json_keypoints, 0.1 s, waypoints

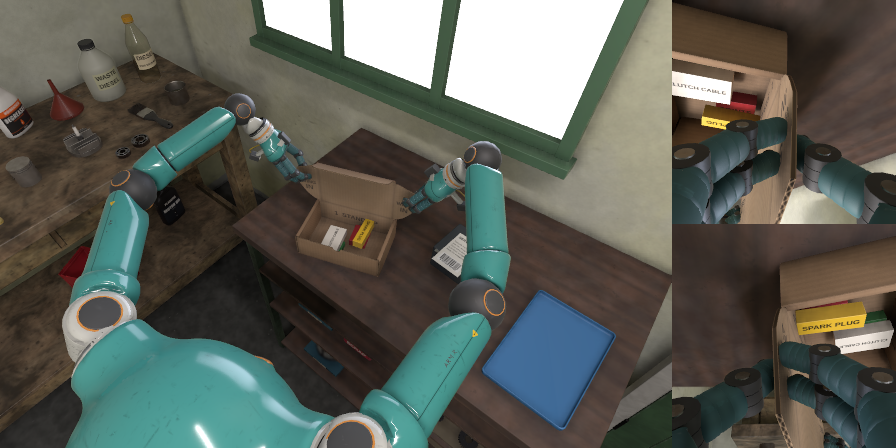R 688 -110 979, 7 57 -82, -99 12 0, 0, tips 0 -9 144, 12 4 145, -12 7 146. L 666 179 982, 18 -55 -82, 95 30 1, 0, tips 0 8 145, 12 -5 146, -12 -8 146. Base. Camera -35 -290 1735, 58 32 -75, 44 -90 -4
{"right": {"points": [680.1, -178.8, 1076.7, 698.1, -111.2, 978.7, 678.2, -108.7, 978.8], "thumb": [0.0, -9.2, 144.3], "index": [11.5, 4.1, 145.2], "middle": [-11.5, 7.4, 146.0]}, "left": {"points": [644.1, 245.2, 1079.5, 675.5, 182.3, 981.8, 656.4, 176.3, 981.5], "thumb": [0.0, 8.5, 144.8], "index": [11.5, -4.8, 145.5], "middle": [-11.5, -7.9, 146.2]}, "base": [0.0, 0.0, 0.000]}

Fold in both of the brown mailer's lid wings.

{"right": {"points": [669.7, -177.8, 1076.2, 694.3, -111.4, 978.8, 674.3, -107.1, 978.8], "thumb": [0.0, 10.2, 133.2], "index": [11.5, -9.3, 137.2], "middle": [-11.5, -10.6, 137.0]}, "left": {"points": [634.0, 242.8, 1078.8, 671.0, 181.7, 981.8, 652.5, 174.2, 981.6], "thumb": [0.0, -11.8, 133.6], "index": [11.5, 10.2, 137.5], "middle": [-11.5, 9.1, 138.0]}, "base": [0.1, 0.1, 0.000]}
